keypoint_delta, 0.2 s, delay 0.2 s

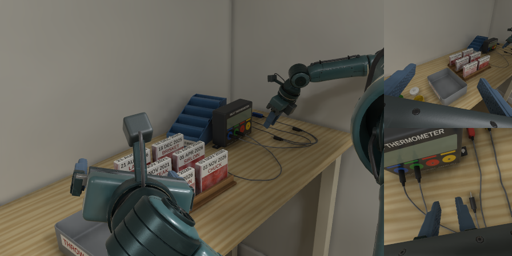R 259 536 1294, -35 89 30, 66 0 75, 27. L -91 262 466, -26 22 94, 94 28 19, 110. Base. Camera 620, -1 39 92, 100 3 0

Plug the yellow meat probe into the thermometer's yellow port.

R553535524 L500500500 B500500500
